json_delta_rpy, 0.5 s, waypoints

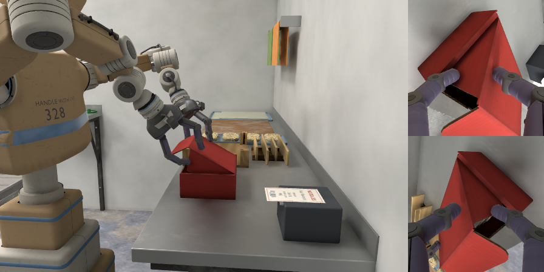R 491 -101 123, 57 33 -76, -66 -38 -65, 36, tips 0 -26 146, 0 26 147. L 501 85 108, 51 -34 -79, 65 -45 61, 39, tips 0 28 146, 0 -28 147. Base. Camera 605 -933 343, -10 97 -21, 99 10 0

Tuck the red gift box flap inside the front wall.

{"right": {"position": {"x": -41.6, "y": 23.1, "z": 36.5}, "rotation": {"roll": 2.0, "pitch": -3.6, "yaw": 0.0}, "grip": 0.30, "thumb": {"thumb_x": 0.0, "thumb_y": -0.2, "thumb_z": -0.3}, "index": {"index_x": 0.0, "index_y": 1.0, "index_z": 0.0}}, "left": {"position": {"x": 5.6, "y": 9.3, "z": 0.3}, "rotation": {"roll": 0.8, "pitch": 1.1, "yaw": -23.1}, "grip": 0.28, "thumb": {"thumb_x": 0.0, "thumb_y": -2.2, "thumb_z": 0.0}, "index": {"index_x": 0.0, "index_y": 0.8, "index_z": 0.4}}, "base": {"forward": 0.1, "left": 0.0, "turn_left": 0.0}}
